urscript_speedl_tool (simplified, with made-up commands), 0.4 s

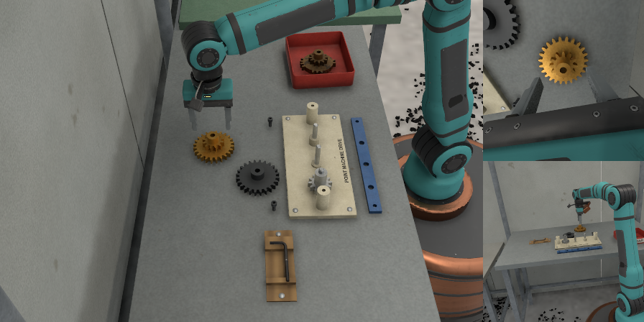R -105 886 948, 0 100 0, -100 0 0, 70. Camera 971, -3 73 68, 100 4 0

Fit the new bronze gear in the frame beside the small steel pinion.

speedl(in_tool([0.001, 0.001, 0.090, 0.00, 0.00, -0.06]), a=5)
rq_move(94)
